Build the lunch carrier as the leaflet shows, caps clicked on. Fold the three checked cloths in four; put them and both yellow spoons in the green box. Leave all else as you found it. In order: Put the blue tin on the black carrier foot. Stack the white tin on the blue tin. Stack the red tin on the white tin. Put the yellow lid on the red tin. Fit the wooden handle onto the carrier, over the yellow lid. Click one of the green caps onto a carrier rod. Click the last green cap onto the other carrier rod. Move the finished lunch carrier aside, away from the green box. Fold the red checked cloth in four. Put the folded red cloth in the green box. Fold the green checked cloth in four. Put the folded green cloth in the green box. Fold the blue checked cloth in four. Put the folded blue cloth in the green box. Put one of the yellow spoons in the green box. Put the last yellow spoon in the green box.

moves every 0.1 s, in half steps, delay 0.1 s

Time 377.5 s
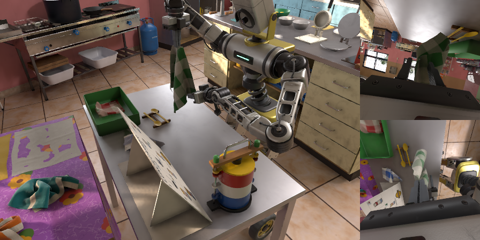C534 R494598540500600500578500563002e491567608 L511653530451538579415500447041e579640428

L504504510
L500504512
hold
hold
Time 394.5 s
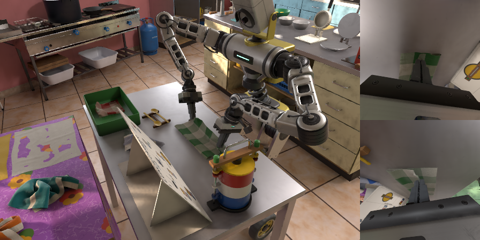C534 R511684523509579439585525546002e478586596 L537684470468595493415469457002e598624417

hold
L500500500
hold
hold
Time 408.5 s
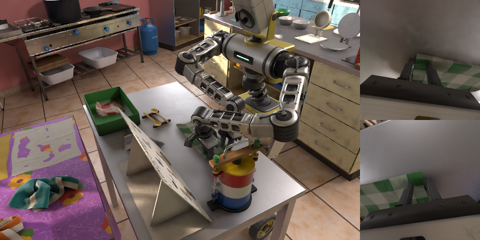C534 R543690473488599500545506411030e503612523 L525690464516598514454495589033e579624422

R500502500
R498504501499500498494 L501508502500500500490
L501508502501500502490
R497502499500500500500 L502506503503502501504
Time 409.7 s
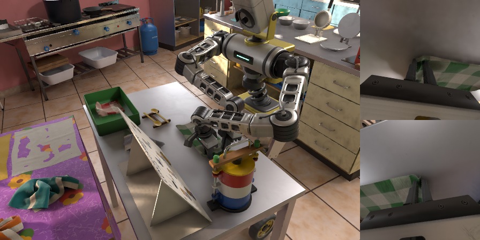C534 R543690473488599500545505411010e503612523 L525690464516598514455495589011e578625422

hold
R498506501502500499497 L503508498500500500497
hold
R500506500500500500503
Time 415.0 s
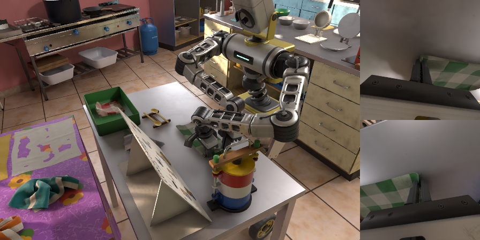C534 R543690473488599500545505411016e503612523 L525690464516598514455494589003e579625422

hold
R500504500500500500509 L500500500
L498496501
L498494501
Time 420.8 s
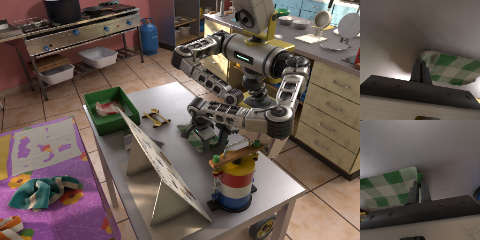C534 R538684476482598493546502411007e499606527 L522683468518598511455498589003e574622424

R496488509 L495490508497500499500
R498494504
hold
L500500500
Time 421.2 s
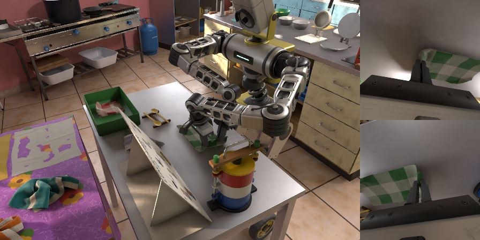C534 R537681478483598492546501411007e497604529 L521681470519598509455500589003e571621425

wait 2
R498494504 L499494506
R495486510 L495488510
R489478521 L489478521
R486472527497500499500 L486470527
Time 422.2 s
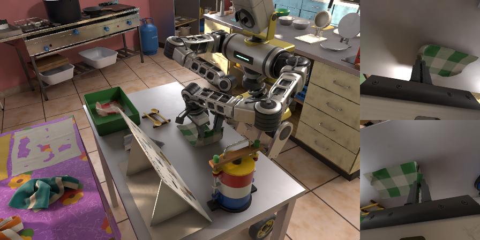C534 R533672485483598491546500411007e491598536 L518672477519598509455500589003e565618429

R484474531 L482474532497500499500
R484476531497500499500 L482476532496500498500e466482526
R484480531496498498500 L484480531496500498500e470478524
R483486529496500498500 L485486528496500498500e471488525
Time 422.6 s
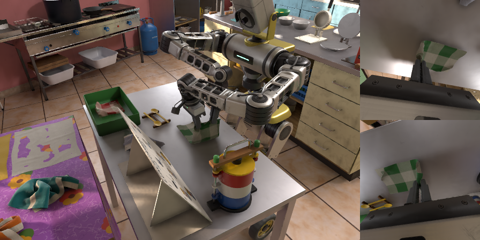C534 R530666492484598489545498411007e486594543 L514666484520598508455502589003e559615433

R485500528496500498500 L485500528495500496500e472496527
R485514526493500497500 L486514527493500497500e471502530
R488524526492500495500 L488522526492500498500
R487526525492500495500 L487526525492500495500
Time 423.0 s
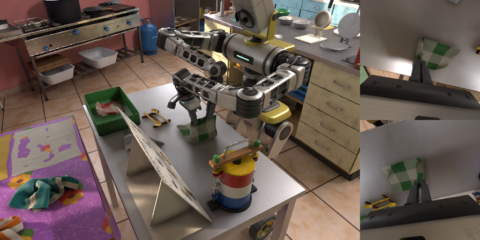C534 R527666498486598485545493411007e482594552 L511666490522598504455506589003e552613439

R487526525493500497500 L486528523492500495500
R487528525495500496500 L486528523492500498500
R487528525493500497500 L489526524492500498500
R489526524492500495500 L489526524493500497500
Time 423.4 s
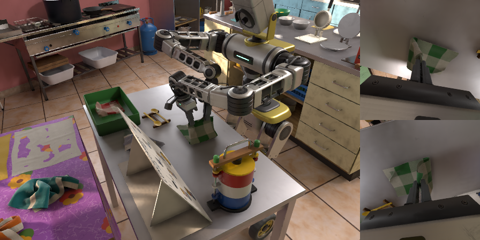C534 R524672504489597480545487412007e478598560 L508672496524597498455513588003e547615447

R489526524492500495500 L489526524493500497500
R488526522493500497500 L487526525493500497500
R488524522493500497500 L488524522493500497500
R488522522493500497500 L489524521493500497500
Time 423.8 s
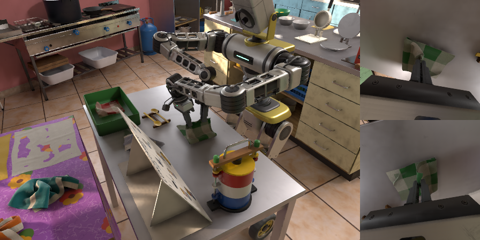C534 R522678509491596474545481413007e475603569 L506677501527596493455519588003e542618455

R489522524495500496500 L488522522493500497500
R489522521495500496500 L489520521493500497500
R491518515496500498500 L492516517496500498500
R495512510497500499500 L495512510497500499500
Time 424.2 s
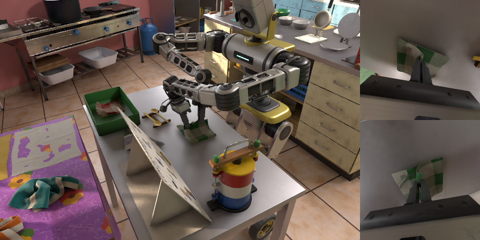C534 R519683514494595470544476414007e474607578 L503682506529595488456524586003e539620463

L498506504
hold
hold
R498500504499500498500 L498500504499500498500
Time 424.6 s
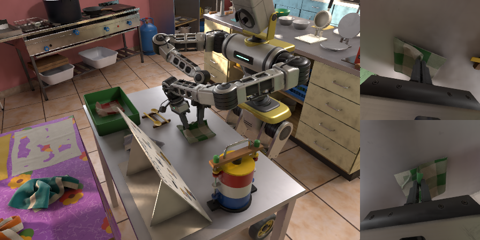C534 R518684515494595469544474414007e474608581 L503684507530595487456525586003e538621465

R495502508497500499500 L495502508498500497500
R491504512497500499500 L494504513496500498500
R492504514496500498500 L492504514496500498500
R492504517 L491506515496500498500
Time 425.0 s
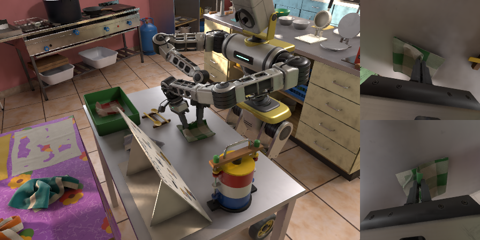C534 R517685517495594467544473414007e473609584 L502684509531594486456527586003e537621468

R492504517497500499500 L492506517
R491504515 L492506514497500499500
R492506514 L492504514
R495506510 L494504513
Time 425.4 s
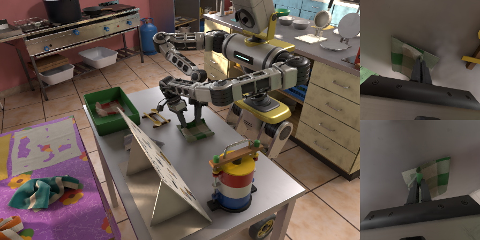C534 R516685520496594465544471415007e474609591 L500686512532593484457530585003e536622474

R495502508 L495504508
R498500504 L498502504
hold
hold
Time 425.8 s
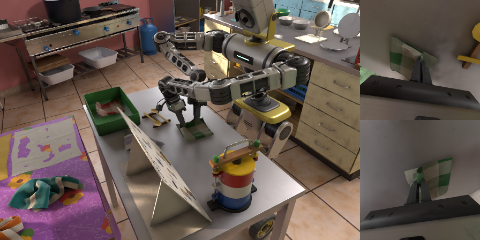C534 R515686522496594465544470415007e474610594 L499686514532593484457530585003e536623477

hold
L500500500500500500510
R500502500502500499503 L500500500500500500507
hold
R498500501500500500508e499494498 L499500498501500502507
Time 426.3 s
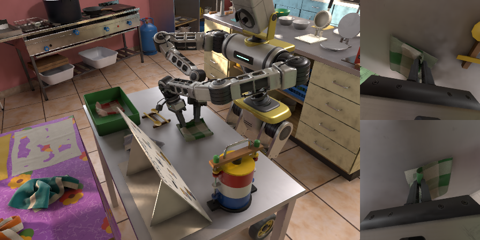C534 R515686522496594466543471415007e474610593 L499686514532593484457530585009e536623477

R499500503 L500500500
R499502503503500501510 L498500501504500502506
R497504507507500503500 L497502507507500503500
R495504508510500505500 L495504508509500504500e504496488
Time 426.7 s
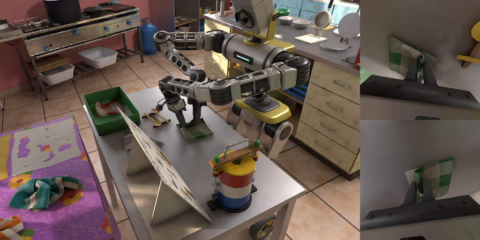C534 R515687522496594467543472415017e474609593 L499686514531594485456528586017e536623476

R496504509510500505500 L495504510510500505500
R495504510510500505500 L495502510511500507500
R492504514513500506500 L494504513511500507500
R491504515513500506500 L492504514511500507500
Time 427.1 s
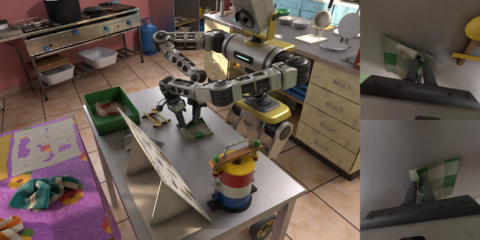C534 R514688524492596474544480413017e474608589 L498687516527596493455519587017e536623473

R491504515511500507500 L492504517510500505500
R492502517510500505500 L490502518510500505500
R492502517510500505500 L490502518511500507500
R490500518510500505500 L492502517511500507500
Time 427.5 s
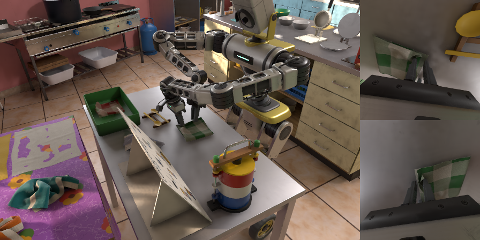C534 R512688528488598483545490411017e474606587 L496688520523597500455510589017e537624472

R490498518508500505500 L492498517509500504500
R492494517507500503500 L492492517509500504500
R494486513507500503500 L492484514507500503500
R495476508 L495478508504500502500
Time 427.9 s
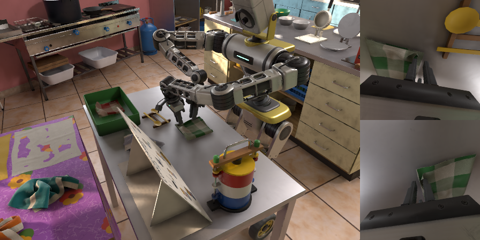C534 R510688532485598489545497411017e474605587 L494687524519598508455502589017e537625472

R497472507503500501500 L497472507
R499472506 L498470504
R498476501501500502500 L499476503
R498484501 L499484503
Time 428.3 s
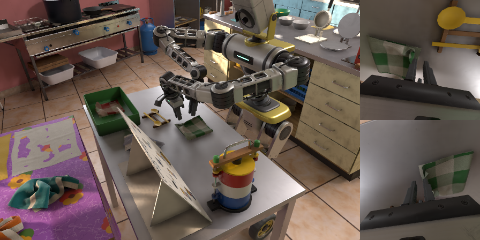C534 R509682533484598491546499411017e474601589 L493682525518598510454500589017e537623472

R500492500
R500498500 L500498500
hold
hold
R502498499502500499503 L504492495501496497503
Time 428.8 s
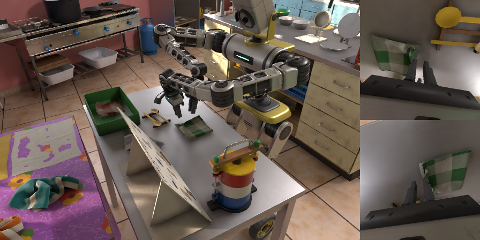C534 R509680533483598491546500411017e474599589 L493679525518598510455500589017e536622472

R502492499501500497505 L511480491502490496508
R503486498502500496500e501484502 L519464486504480495500
R505482497504500495503e502480496 L526454481506474491505e512482455
R507482493503500493500 L532448475508470490500
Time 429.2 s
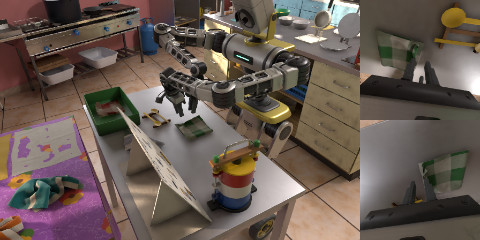C534 R509678533485599492545500411022e475598589 L495675524520597513447499585025e537621467

R509484492503500493500 L539448471510468489504
R509488488505500492500 L545456467510466489500
R509492485504500495505 L550462464513466490504
R512494481504500495500 L554466462514466492500
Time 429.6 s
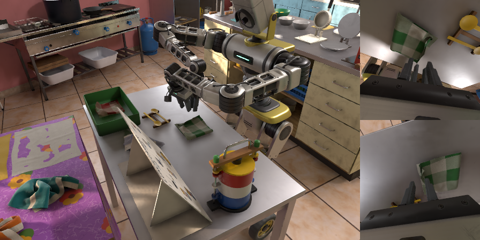C534 R511675531490599495545500411025e475595588 L504664517522594524428499570034e543618454

R512496481503500493500 L555470463514468492503
R512498481501500494500 L555470463514468492500e564502429
R511496479502500496504 L554470462514466492504
R512496478504500495500 L553468460512466493500
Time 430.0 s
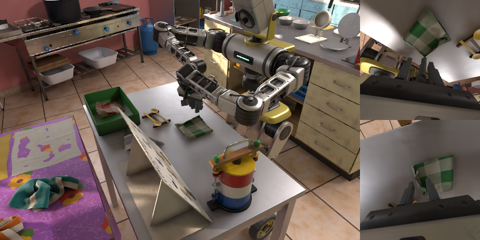C534 R513674527494600497545500411030e475595583 L515657509519590539413497549041e555620437

R512496478503500493500 L555470459512468493503
R511496479501500494500 L553470460515468493500
R510498478502500496503 L551472461515468493500
R506502472504500495500 L548476460513468494500
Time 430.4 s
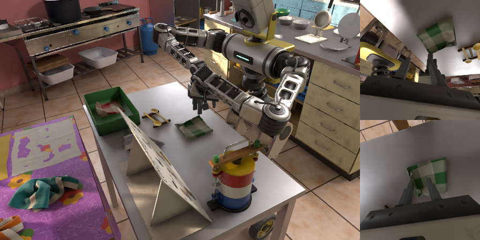C534 R516673523498600499545500411034e475595577 L527650500512585552403498525048e573620424

R505506466504500495500 L544480461512466497500
R503510460505500497500 L538482460512466500500
R501512457505500497500 L536486459512466500500
R500512455505500497500 L536486459512466500500e609484489
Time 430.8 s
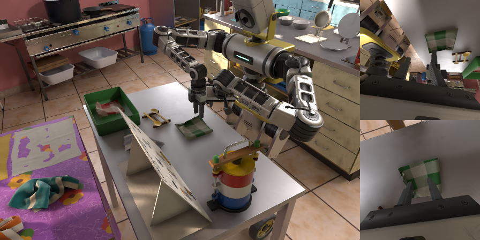C534 R517674515501600503545502411037e476597569 L537645491499579561400499499048e594620417

R499512456505500497500 L537486461513468501500
R500512458505500497500 L535488462511468503500
R500512462505500497500 L530490465510470501500
R498508471 L523492472507478500500
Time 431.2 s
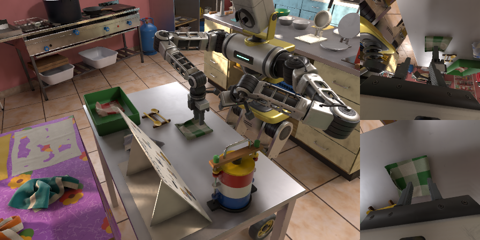C534 R517677506504600507546504411037e478600560 L544643482481573565403499474048e618617416

R498504482502500499500 L514494482504488500500
R499502491 L506498491503494501500
hold
L500500500
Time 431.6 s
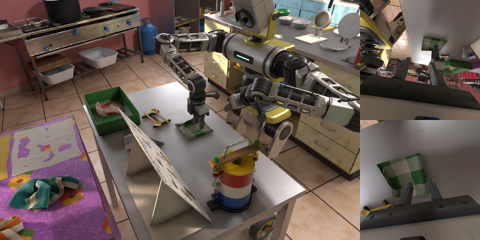C534 R517678501505599509545506411037e479601555 L548641478473571566407500463048e630614418

hold
R500502500
R502508499
R502518496e504504491
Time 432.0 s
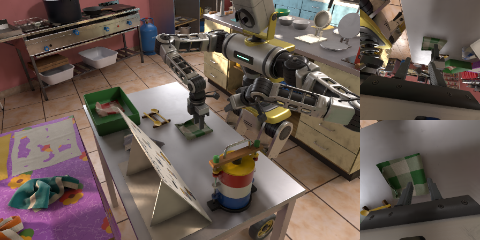C534 R517678501505599509545506411037e479601555 L548641478473571566407500462048e630614418

R504528495
R503536493
R502536496
R502530499497500499500
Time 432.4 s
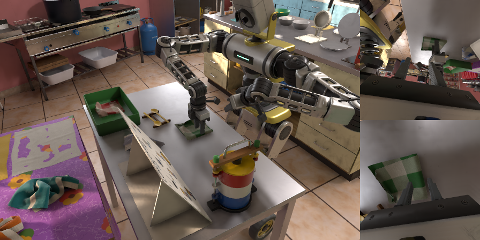C534 R517685500505599509545506411037e480604553 L548641478473571566407500462048e630614418

R502522499
R500514500
R499506498
hold
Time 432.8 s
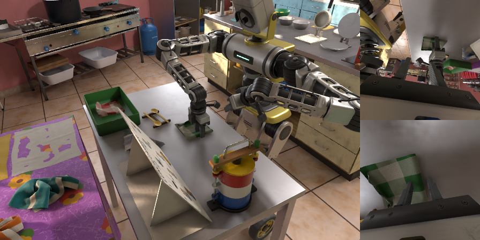C534 R517689500505600508545505411037e480607553 L548641478473571566407500462048e630614418

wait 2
R500502500
R501504502
R501506502
R501506502500500500495
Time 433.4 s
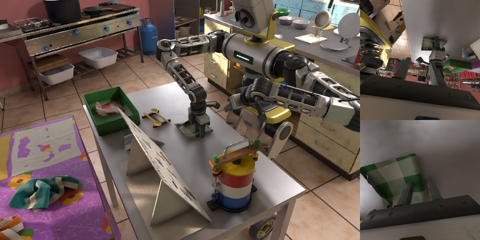C534 R518690500505600508546505411037e480607552 L548641478473571566407500463048e630614418

R499506503
R498506504500500500494
R498504504
R498504504502500499492
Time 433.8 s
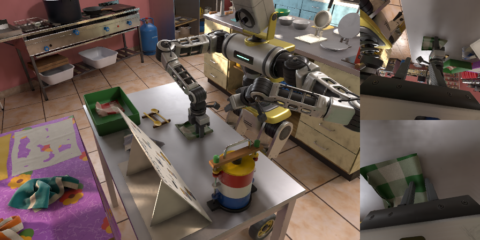C534 R517690500505600508545505411026e480608553 L548641478473571566407500463048e630614418

R497504507
R497504507500502500495
R497506507
R497506507500500500495
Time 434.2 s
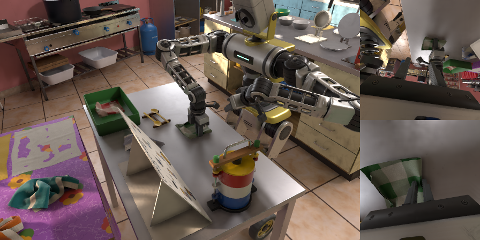C534 R517690501505600508545505411014e479608554 L548641478473571566407500463048e630614418

R495504508
R495506508500500500495
R495506508
R497504507
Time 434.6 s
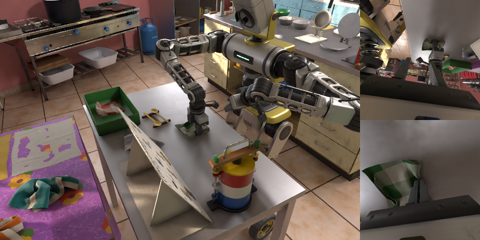C534 R516690502505600508545504411003e479608555 L548641478473571566407500462048e630614418

R498506504502500499500
hold
R499506503
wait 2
R499502503
R498498504500500500500
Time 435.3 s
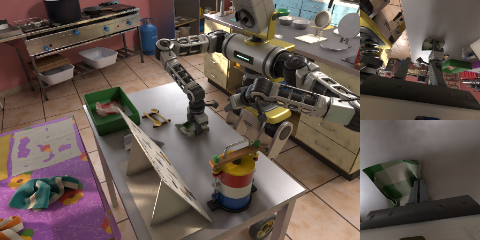C534 R516690503506600508545505411003e479608555 L548641478473571566407500462048e630614418

R498490504497500499500
R498480504496500498500
R496470505496500498500
R495466508496498498500
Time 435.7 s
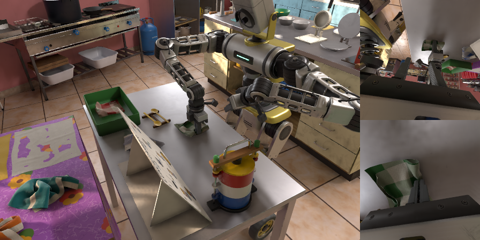C534 R516688504506600507545503411003e478606557 L548641478473571566407500463048e630614418

R495462510
R492460514499500498500
R492458517
R491458520
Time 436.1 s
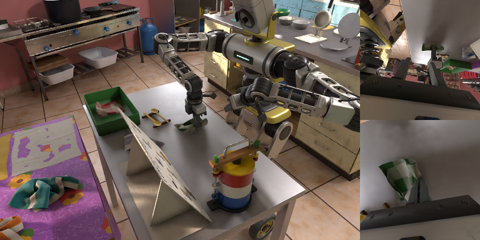C534 R514680506508600504546501411003e476602563 L548641478473571566407500463048e630614418

R489456521500502500500
R487454520500506500500
R486452523500508500500
R486450523500508500500
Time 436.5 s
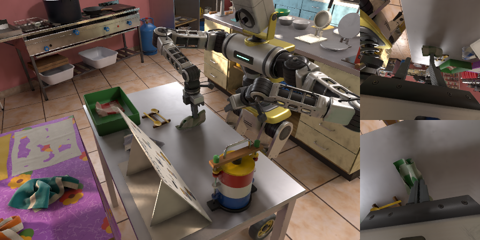C534 R512670510508600504544500410003e475597570 L548641478473571566407500463048e630614418

R485454521500510500500
R486456518500514500500e504472533
R483460518502520499500
R482464516502524499500
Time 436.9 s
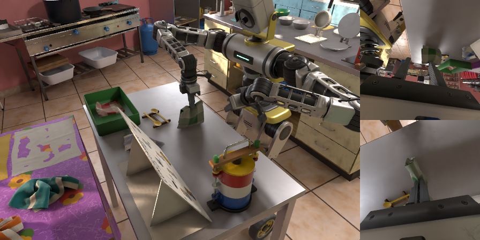C534 R509660515508600503536500407003e476591578 L548641478473571566407500462048e630614418

R480470513500530500500
R479476511501532502500
R479478508500534500500
R479478508500536500500
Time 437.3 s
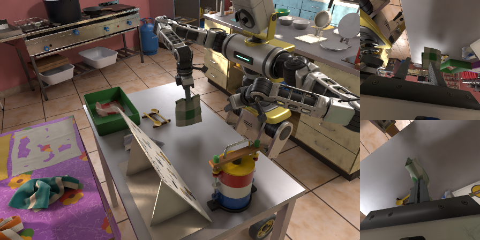C534 R505653518508600502515500401003e476588585 L548641478473571566407500462048e630614418

R478478509500536500500
R478478509500536500500
R478478509500536500500
R478478509500536500500e507484519
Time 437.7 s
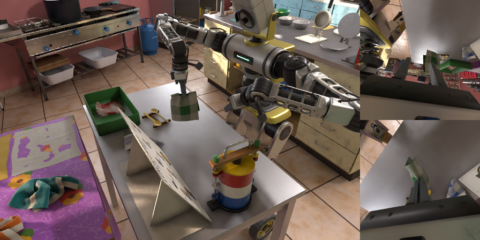C534 R500648520509600499488500401003e477587590 L548641478473571566407500463048e630614418

R479480508500536500500
R476482508501536502500
R474484507501534502500
R473484505500534500500
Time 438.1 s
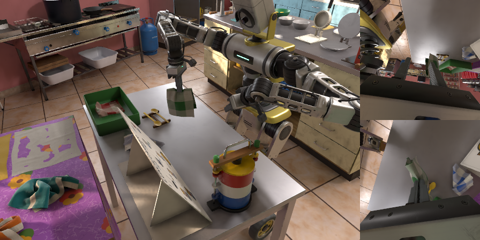C534 R495644522508600497461500408003e479584595 L548641478473571566407500463048e630614418

R471488506500536500500
R468490506500536500500
R467492504500536500500
R467492504500536500500
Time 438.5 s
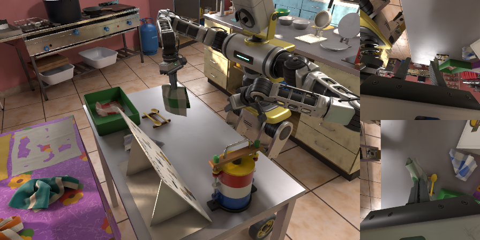C534 R489641524507600495438500421003e479584598 L548641478473571566407500463048e630614418

R467492504500536500500
R467494504500536500500e505492508
R467494504501536502500
R467492504501534502500
